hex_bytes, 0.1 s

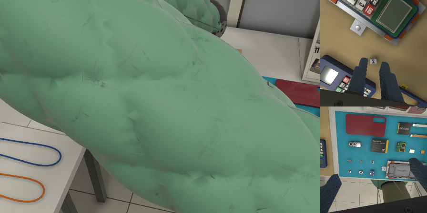R 424 348 531, 0 100 0, 100 0 8, 110. L 91 595 538, 0 100 0, -14 0 99, 21. Base. Camera 1458, 1 77 64, 100 -2 0

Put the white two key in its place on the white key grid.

8008008008008008000007C58028347F97F06F8CF8800800800
